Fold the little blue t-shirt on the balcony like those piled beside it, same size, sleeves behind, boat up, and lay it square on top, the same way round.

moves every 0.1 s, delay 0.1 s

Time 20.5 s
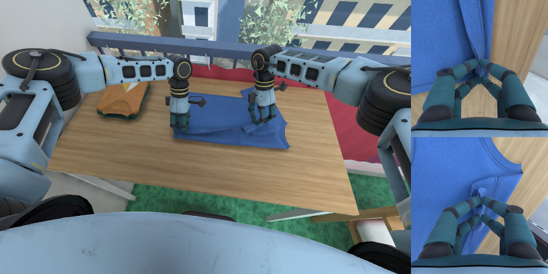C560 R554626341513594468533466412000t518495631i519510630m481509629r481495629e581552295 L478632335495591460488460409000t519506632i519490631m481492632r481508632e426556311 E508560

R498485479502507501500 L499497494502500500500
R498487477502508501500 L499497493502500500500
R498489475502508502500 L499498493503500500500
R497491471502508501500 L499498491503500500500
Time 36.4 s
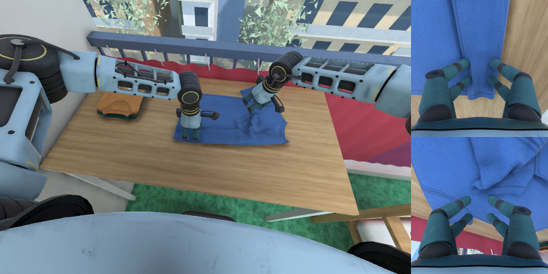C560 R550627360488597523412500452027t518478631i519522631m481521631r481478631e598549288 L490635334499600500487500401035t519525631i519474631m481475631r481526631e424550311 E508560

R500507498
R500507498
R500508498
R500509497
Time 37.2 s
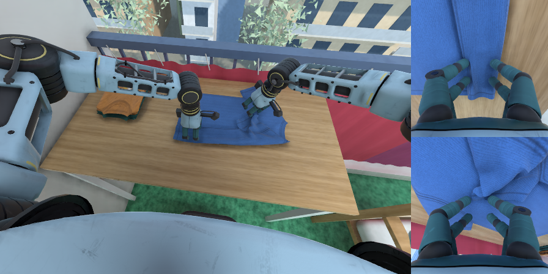C560 R550632359488597523412500452027t518478631i519522631m481521631r481478631e598551288 L490635334499600500487500401035t519525631i519474631m481475631r481526631e424550311 E508560

R500505499
hold
hold
Li500501500
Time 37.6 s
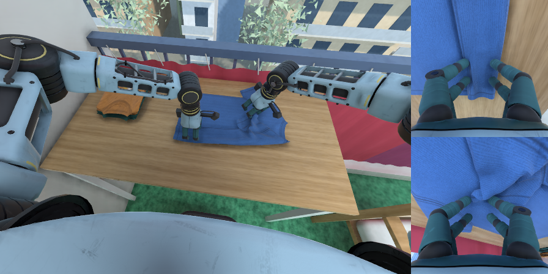C560 R550633359488597523412500452027t518478631i519522631m481521631r481478631e598552288 L490635334499600500487500401035t519525631i519474631m481475631r481526631e424550311 E508560

hold
Rt500505500i500495500m500495500r500505500
hold
Rt500505500m500494500r500505500
Rt500505500i500495500m500494500r500505500
Rt500505500i500495500m500495500r500505500 Li500499500
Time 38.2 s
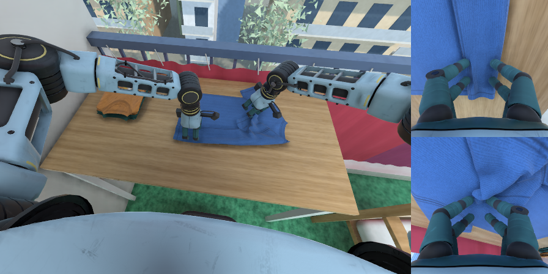C560 R550633359488597523412500452019t518483631i519518631m481517631r481483631e598552288 L490635334499600500487500401034t519525631i519475631m481475631r481526631e424550311 E508560

Rt500505500i500495500m500494500r500505500
Rt500505500i500495500m500494500r500505500
Rt500505500i500495500m500494500r500505500
Rt500505500i500495500m500494500r500505500
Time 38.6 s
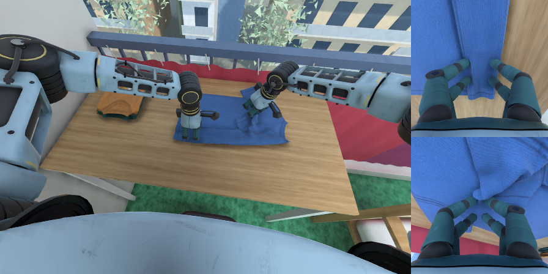C560 R550633359488597523412500452008t518489631i519513631m481510631r481488631e598552288 L490635334499600500487500401035t519525631i519475631m481475631r481526631e424550311 E508560

Rt500505500i500495500m500494500r500505500
Rt500505500i500495500m500494500r500505500 Li500500501
Rt500506500i500494500m500494500r500506500
Rt500507499i500492499r500507499
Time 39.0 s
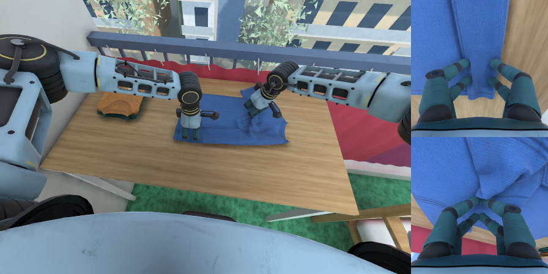C560 R550633359488597523412500452000t518494632i519510633m481505633r481492633e598552288 L490635334499600500487500401035t519525631i519475631m481475631r481526631e424550311 E508560

Rt500507497i500489496m500490496r500510496
Rt500518491i500473486m500474485r500525486
Rt500527483i500462473m500463472r500537473
Rt500530480i500458468m500460467r500540469
Li500499499
Ri500459469m500461468
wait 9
Li500500501
hold
hold
R499496497499500500500 Li500501500
R499491496498500499500
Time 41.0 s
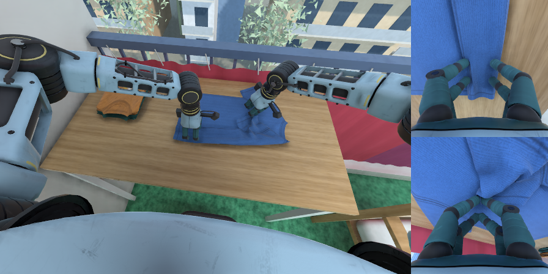C560 R550633359488597523412500452000t518494633i519509633m481503633r481494632e597552288 L490635334499600500487500401035t519525631i519474632m481475631r481526631e424550311 E508560

R500487494498500499500
R500485493498500499500
R500484492497500499500
R500484491497500498500
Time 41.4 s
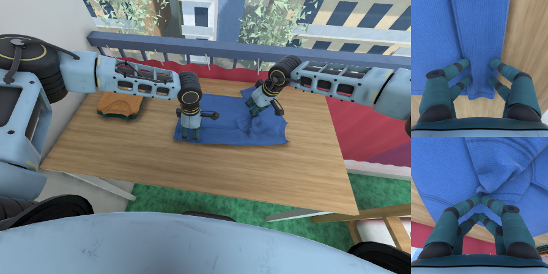C560 R550629357489597521412500452000t518494633i519509633m481503633r481494632e598550287 L490635334499600500487500401034t519525631i519475631m481475631r481526631e424550311 E508560

R500484489497500498500
R501483488497500498500
R501483485496500498500
R501483483496500498500
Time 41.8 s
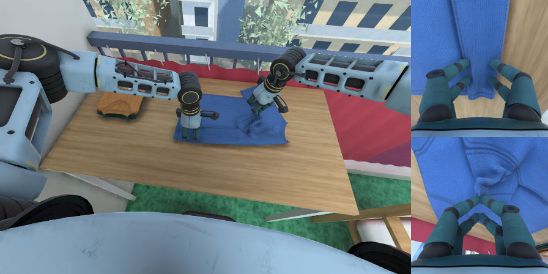C560 R551623354491598517412500453000t518494633i519509633m481503633r481494632e600546286 L490635334499600500487500401034t519525631i519475631m481475631r481526631e424550311 E508560

R501484481496500498500
R502484480496500498500e506486494 Li500499499
R502484478496500498500
R502484477496500498500
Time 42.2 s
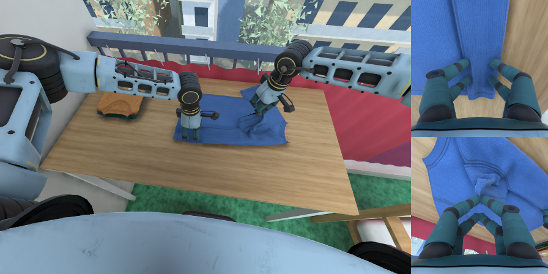C560 R551617347493599513412500452000t518494633i519509633m481503633r481494632e603542284 L490635334499600500487500401034t519525631i519475631m481475631r481526631e424550311 E508560

R502484477496500498500
R501485477496500498500
R501485477496500498500 Li500500501
R501486478
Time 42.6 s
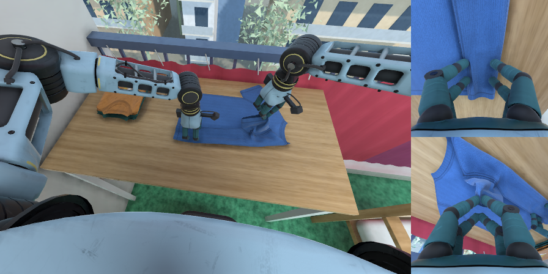C560 R552611339496600509412500453000t518494633i519509633m481503633r481494632e606538281 L490635334499600500487500401035t519525631i519474630m481475631r481526631e424550311 E508560

R501487478497500499500
R501488478497500499500
R501488478496500499500
R501489479496500499500
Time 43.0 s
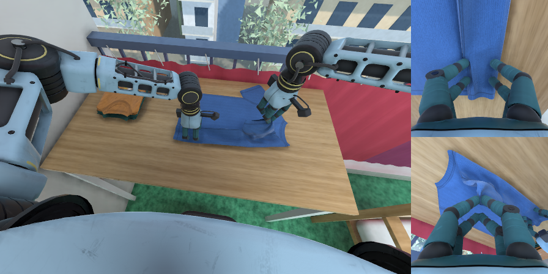C560 R553606332497600506412500453000t518494633i519509633m481503633r481494632e609536278 L490635334499600500487500401035t519525631i519474631m481475631r481526631e424550311 E508560

R501490480497500498500
R500491481
R500492482498500499500
R500492484498500499500
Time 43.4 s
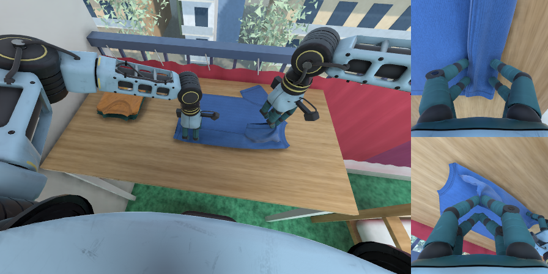C560 R553602325499600503412500453000t518494633i519509633m481503633r481494632e611534275 L490635334499600500487500401035t519525631i519474631m481475631r481526631e424550311 E508560

R500493485497500499500
R500495487
R500497491
hold
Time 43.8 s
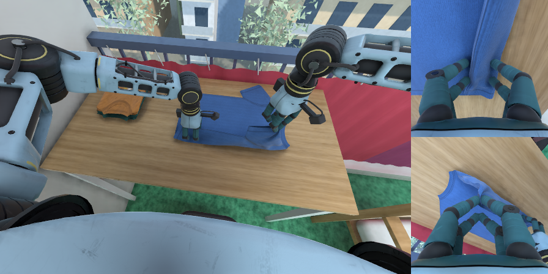C560 R553600320500600501412500453000t518494633i519509633m481503633r481494632e612533273 L490635334499600500487500401035t519525631i519474631m481475631r481526631e424550311 E508560

hold
hold
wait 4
R499503494
R499506489500499500500e501497497
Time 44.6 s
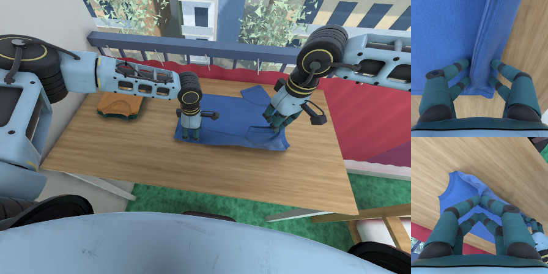C560 R553599320500600500412500453000t518494633i519509633m481503633r481494632e613533272 L490635334499600500487500401035t519525631i519474631m481475631r481526631e424550311 E508560

R499508485
R499509483500499499500
R498511481
R498513479500498500500
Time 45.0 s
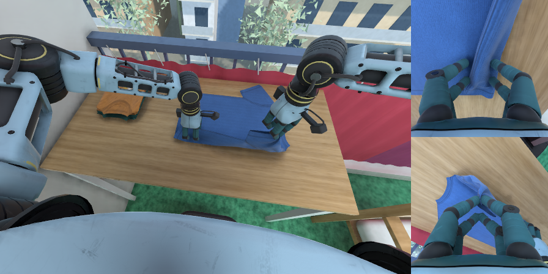C560 R553602315500600500412500452000t518494633i519509633m481503633r481494632e614532271 L490635334499600500487500401035t519525631i519474631m481475631r481526631e424550311 E508560

R497514478
R497515477499498500500
R497516476
R497517476499498499500
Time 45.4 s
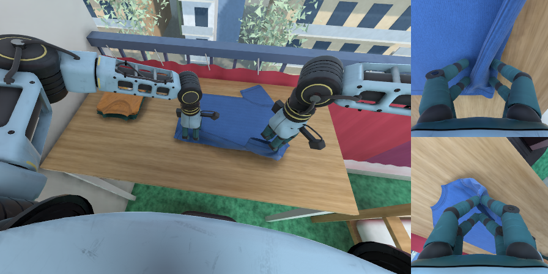C560 R552607307500600500413500450000t518494633i519509633m481503633r481494632e616534269 L490635334499600500487500401035t519525631i519474631m481475631r481526631e424550311 E508560

R497517476499498499500
R498518477499497499500
R498518478499497500500
R497518478499497500500
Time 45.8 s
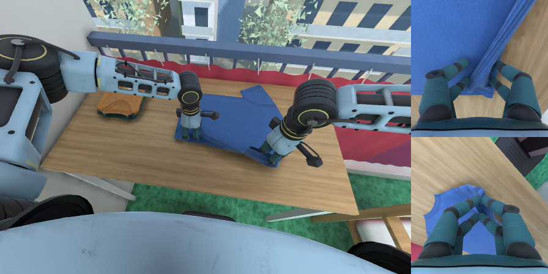C560 R552613299501600499415501448000t518494633i519509633m481503633r481494632e617536268 L490635334499600500487500401035t519526631i519474631m481475631r481526631e424550311 E508560

R497518479
R497518480499498499500
R497517482499498499500
R497515484499498499500e498501504
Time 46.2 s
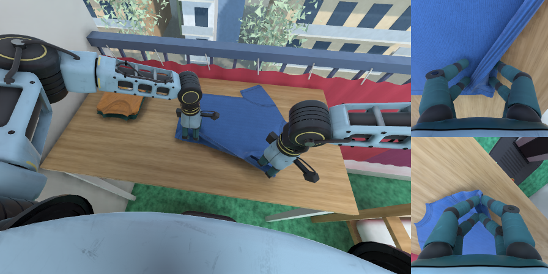C560 R551619292502600498416500445000t518494633i519509633m481503633r481494632e618539268 L490635334499600500487500401035t519526631i519474631m481475631r481526631e424550311 E508560

R498514486499498500500
R499512488
R499508492499499500500
hold
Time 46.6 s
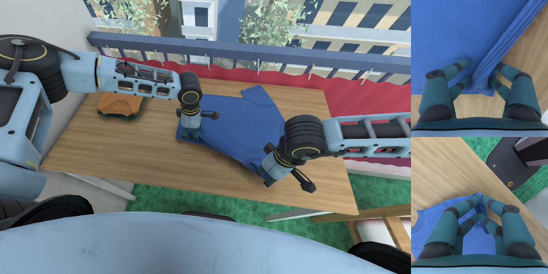C560 R550624287502600497417500444000t518494633i519509633m481503633r481494632e617541269 L490635334499600500487500401035t519526631i519474631m481475631r481526631e424550311 E508560

hold
hold
hold
hold
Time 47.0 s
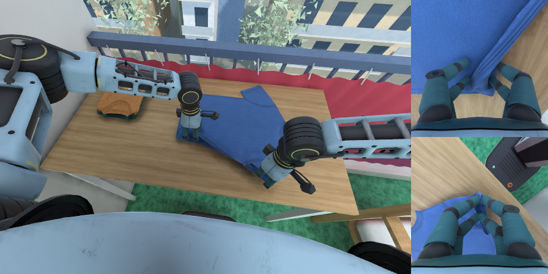C560 R550624287502600497418500443000t518494633i519509633m481503633r481494632e617541270 L490635334499600500487500401035t519526631i519474631m481475631r481526631e424550311 E508560

R499499502
R499497505501500500500
R499495508
R499494509
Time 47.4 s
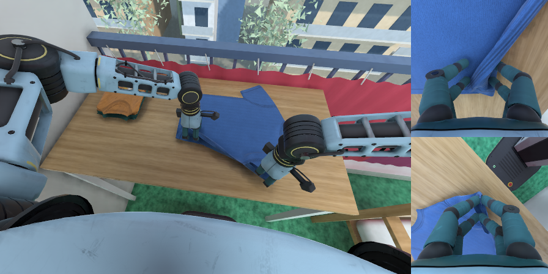C560 R550623288502600497418500443000t518494633i519509633m481503633r481494632e617541270 L490635334499600500487500401035t519526631i519474631m481475631r481526631e424550311 E508560

R498493510501500501500
R498493511
R498493513
R499494513501500500500
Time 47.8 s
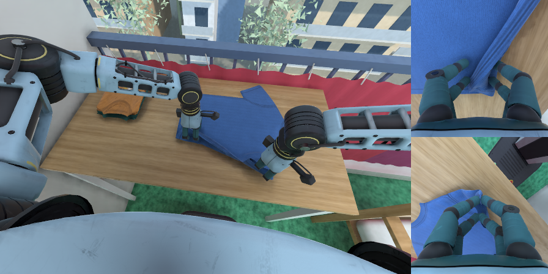C560 R549621292501600498418500443000t518494633i519509633m481503633r481494632e616540270 L490635334499600500487500401035t519526631i519474631m481475631r481526631e424550311 E508560

R499494514
R499495515502500501500
R499496516
R499497516502500501500
